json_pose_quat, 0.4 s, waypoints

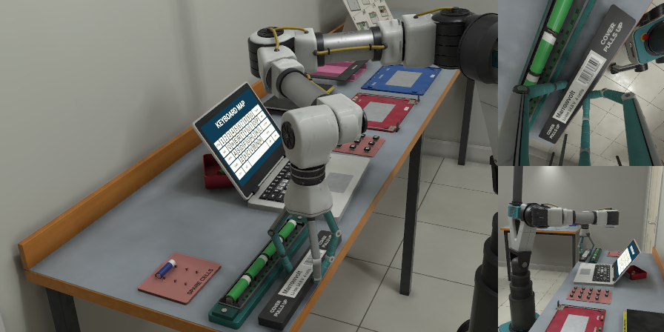R 521 -38 13, 0 0 -100, -60 80 0, 34, tips 0 -36 199, 5 16 193, -5 16 193. Base. Camera 1004 758 697, -38 -81 -44, -89 45 -5
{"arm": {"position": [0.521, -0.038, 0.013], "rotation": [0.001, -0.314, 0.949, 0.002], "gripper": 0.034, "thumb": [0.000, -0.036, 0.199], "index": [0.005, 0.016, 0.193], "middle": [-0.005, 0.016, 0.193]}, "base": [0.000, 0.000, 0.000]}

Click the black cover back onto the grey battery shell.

{"arm": {"position": [0.521, -0.039, 0.041], "gripper": 0.019, "thumb": [0.000, -0.005, 0.190], "index": [-0.006, -0.004, 0.186], "middle": [0.006, -0.004, 0.186]}}
